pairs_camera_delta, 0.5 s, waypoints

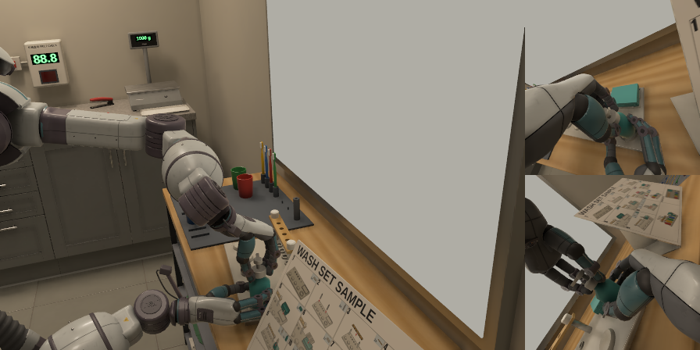R -14 287 1198, 75 -19 64, 66 25 -71, 45, tips 22 27 153, 34 92 154, 9 92 154. L -10 231 1180, 7 92 37, -74 30 -60, 27, tips 21 -34 153, 34 -81 154, 9 -82 155. Base. Camera 762, -5 -93 -36

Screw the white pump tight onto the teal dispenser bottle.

R: position x=+0 y=+0 z=+0 grip=-15 thumb thumb_x=+2 thumb_y=+27 thumb_z=-7 index index_x=-1 index_y=-14 index_z=-3 middle middle_x=-1 middle_y=-14 middle_z=-4 | L: position x=+2 y=+1 z=+0 rotation rx=+1.5 ry=+26.5 rz=+10.6 grip=-15 thumb thumb_x=+1 thumb_y=-18 thumb_z=-4 index index_x=-1 index_y=+9 index_z=-2 middle middle_x=+0 middle_y=+10 middle_z=-3 | base forward=+0 left=+0 turn_left=+0.0
